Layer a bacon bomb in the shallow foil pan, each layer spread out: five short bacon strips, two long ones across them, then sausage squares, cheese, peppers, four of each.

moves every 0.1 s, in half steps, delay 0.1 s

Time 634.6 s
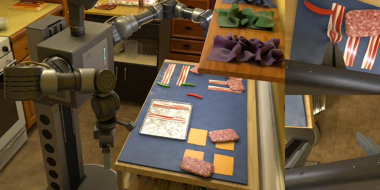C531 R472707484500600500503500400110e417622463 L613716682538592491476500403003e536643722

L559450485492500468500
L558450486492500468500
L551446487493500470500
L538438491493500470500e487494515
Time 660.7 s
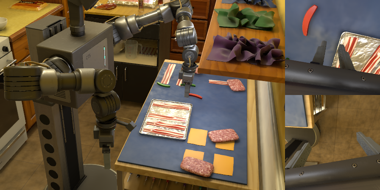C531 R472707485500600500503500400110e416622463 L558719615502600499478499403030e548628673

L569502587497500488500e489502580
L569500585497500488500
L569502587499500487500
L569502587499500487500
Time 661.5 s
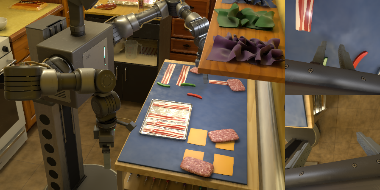C531 R472707484500600500503500400110e416622463 L587719652518598495477500403030e543633704

L556502568500500491500
L542502551
L521500526
L505498506499500498500
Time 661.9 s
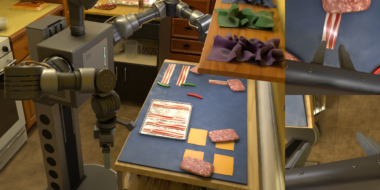C531 R472707485500600500503500400110e417622463 L598720667523597494477500403030e540637712

L500498500
hold
L500502500
L500518500500498500500
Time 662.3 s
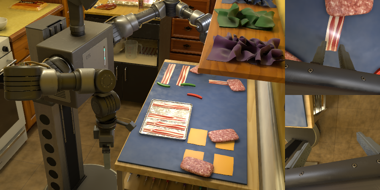C531 R472707484500600500503500400110e417622463 L599719668524597494477500403030e540637713

L502536499
L502544499e509534500
L502542499e509534500
L500528500
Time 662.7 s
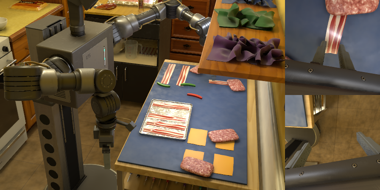C531 R472707484500600500503500400110e417622463 L599725667524597494478500403030e541641713

L498514501
L497504499500500500497
L500504500500500500509
L500504500500500500490
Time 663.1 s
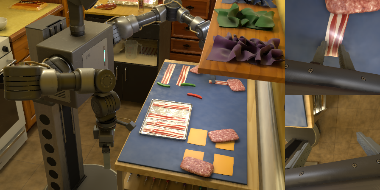C531 R472707484500600500503500400110e417622463 L599729668525597494478500402028e541643713

L500504500500500500490
L500504500500500500490
L500504500501500502490
L500504500501500502490
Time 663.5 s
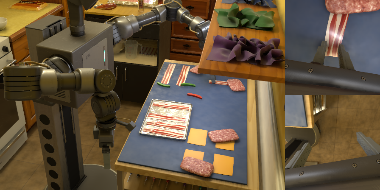C531 R472707484500600500503500400110e417622463 L599729667525597494478500402028e541643713

L500504500500500500490
L498504501500500500491
L499504503498500501491
L501504502498500501491
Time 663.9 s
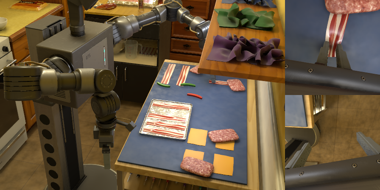C531 R472707484500600500503500400110e417622463 L599729667525597495478500402018e542643713

L500504500500500500497
hold
hold
L502502499
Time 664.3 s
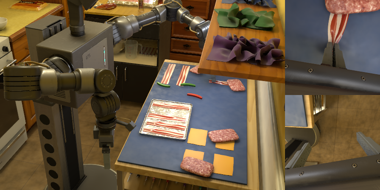C531 R472707484500600500503500400110e417622463 L599729667525597494478500402004e541643713

L513486499
L524466495499500498500
L538450491496500491500
L541448489493500486500
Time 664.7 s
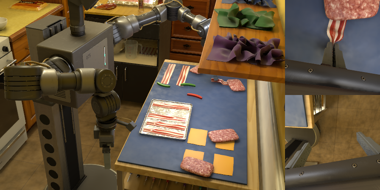C531 R472707485500600500503500400110e417622463 L603725667526596494478500402003e542642712

L536458492493500486500
L528474494493500490500
L524480495494500492500
L524476495495500489500
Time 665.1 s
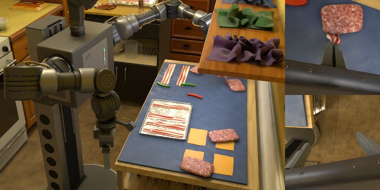C531 R472707485500600500503500400110e417622463 L610717665534593489478497403003e541640712

L522458494493502486500
L517440494491502482500
L508430498489500481500
L503426501489500481500
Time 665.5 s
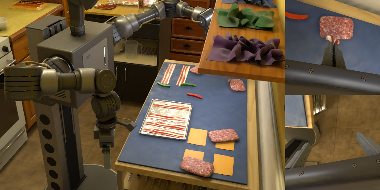C531 R472707484500600500503500400110e417622463 L614707664544589484476494403003e539639715

L500428500489500481500e470484536
L500428500491500480500
L499436498493500486500
L500448500497502493500
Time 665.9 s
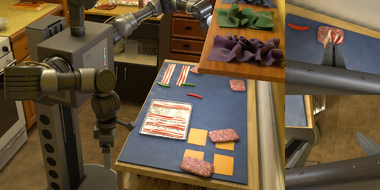C531 R472707484500600500503500400110e417622463 L614692664555580478475491404003e533636722

L500470500
L500490500
hold
hold
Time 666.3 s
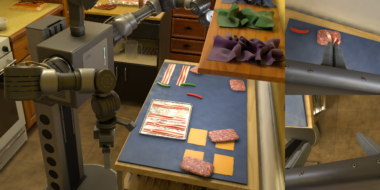C531 R472707484500600500503500400110e416622463 L614687664557579477474490404003e532634723

hold
hold
hold
hold
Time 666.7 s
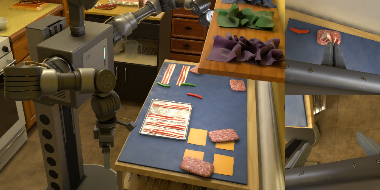C531 R472707484500600500503500400110e416622463 L614687664557579477474490404003e532634723

hold
hold
hold
hold
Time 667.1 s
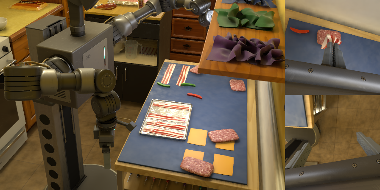C531 R472707484500600500503500400110e416622463 L614687664557579477474490404003e532634723

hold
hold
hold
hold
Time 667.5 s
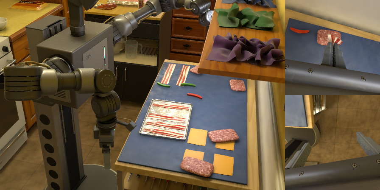C531 R472707484500600500503500400110e416622463 L614687664557579477474490404003e532634723

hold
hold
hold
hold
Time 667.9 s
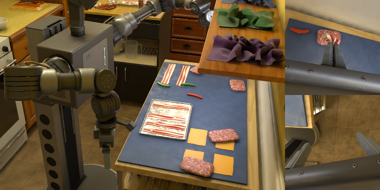C531 R472707484500600500503500400110e416622463 L614687664557579477474490404003e532634723

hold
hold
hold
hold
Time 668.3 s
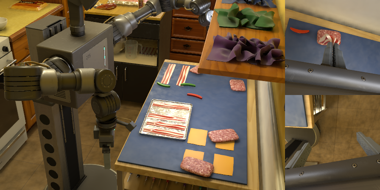C531 R472707484500600500503500400110e416622463 L614687664557579477474490404003e532634723

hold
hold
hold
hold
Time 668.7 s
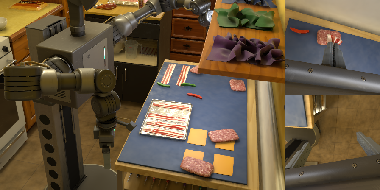C531 R472707484500600500503500400110e416622463 L614687664557579477474490404003e532634723

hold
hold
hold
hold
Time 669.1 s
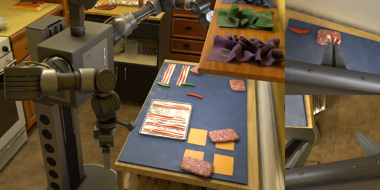C531 R472707484500600500503500400110e416622463 L614687664557579477474490404003e532634723

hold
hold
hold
L498500496499500498500
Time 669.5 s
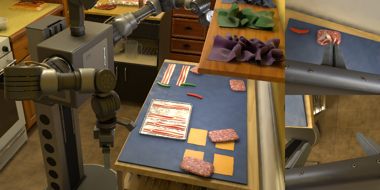C531 R472707484500600500503500400110e416622463 L614687664557579477474490404003e532634723

L496500491497498495500
L490500478497498493500
L483500464498500492500
L474500446499500494500
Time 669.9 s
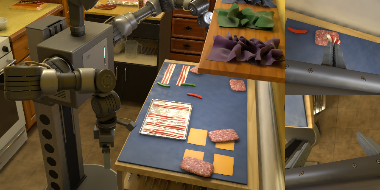C531 R472707485500600500503500400110e416622463 L613687661560577476475490404003e532635724

L468500431500500496500
L461502417e522472452
L456502406503500501500
L452502399504498505500
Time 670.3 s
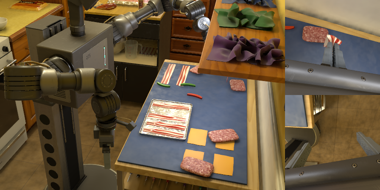C531 R472707485500600500503500400110e417622463 L606687646562575476475491404003e535632718

L452502397506498508500
L452502399505500511500
L452502397505500511500e519462394
L452504397506500513500e513462388
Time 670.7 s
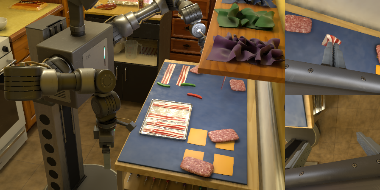C531 R472707484500600500503500400110e417622463 L596688624557579480476493403003e541624699

L452502397505500511500
L452502397505500511500
L450502398506500513500e491470383
L448502407507500514500e479464389
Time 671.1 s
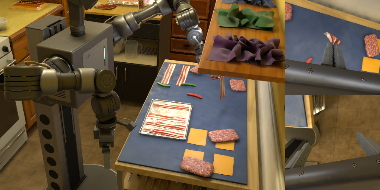C531 R472707484500600500503500400110e417622463 L586689602551584483477495403003e543618676

L445500415507500514500e477474400
L441504431506500517500e479482417
L439512449506500517500e476480434
L435518471506500517500e481486454
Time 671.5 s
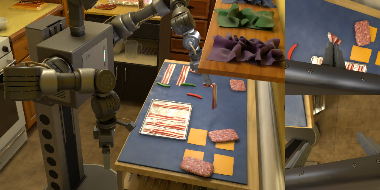C531 R472707484500600500503500400110e417622463 L574689586541590488477497403003e539612655

L432524488505500515500e492498473
L432532501504500514500e502506490
L430542511503500512500
L429552518502500510500
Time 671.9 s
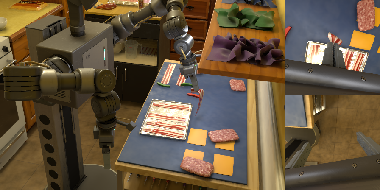C531 R472707484500600500503500400110e417622463 L560695583531595491478498403003e537611648

L429556518503500507500
L426558517
L424560516502500504500
L424562516502500504500e504522471
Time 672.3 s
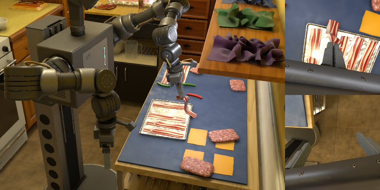C531 R472707484500600500503500400110e417622463 L545707587528596493478499402003e539615646

L428562516502500504500
L431558517502500504500
L435552517502500504500
L444542513
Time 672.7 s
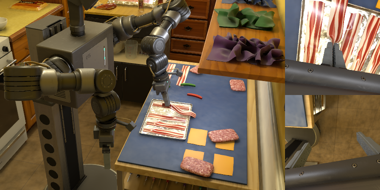C531 R472707484500600500503500400110e417622463 L530720590525597494478499402003e540621639

L452534511501500502500
L464526508
L475518507501500502524
L486510504
